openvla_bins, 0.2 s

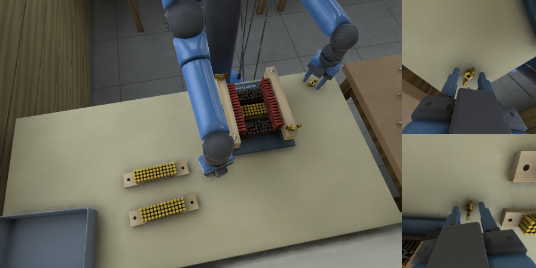R 45 115 781, 1 38 92, -91 39 -15, 46. L 434 -203 911, 2 39 92, -76 -60 27, 46. Base. Camera 789, -1 -39 -92

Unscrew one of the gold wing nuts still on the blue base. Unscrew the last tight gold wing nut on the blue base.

128 119 108 128 128 128 125 128 120 108 128 128 128 125 128 128 128
